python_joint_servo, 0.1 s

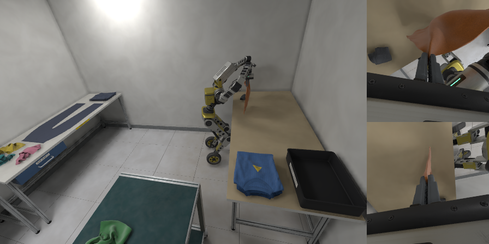R joints 152 41 -106 94 -42 113 -22, 324 -198 1175, 0 0 -100, -98 21 0, 3. L joints 128 15 -79 72 -49 106 21, 367 0 1184, -5 -25 -97, -78 -59 20, 4. Torso joints 299. Base. Camera -172 -1970 1913, -11 84 -54, 99 5 -13
right.servo_j([2.648, 0.724, -1.845, 1.634, -0.735, 1.971, -0.383])
right.gripper.move(0.003)
left.servo_j([2.240, 0.257, -1.371, 1.254, -0.854, 1.847, 0.362])
left.gripper.move(0.004)
torso.move(0.299)
base.move(0.000, 0.000, 0.000)

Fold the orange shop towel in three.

right.servo_j([2.643, 0.721, -1.845, 1.637, -0.735, 1.964, -0.381])
right.gripper.move(0.000)
left.servo_j([2.233, 0.270, -1.372, 1.271, -0.857, 1.843, 0.358])
left.gripper.move(0.002)
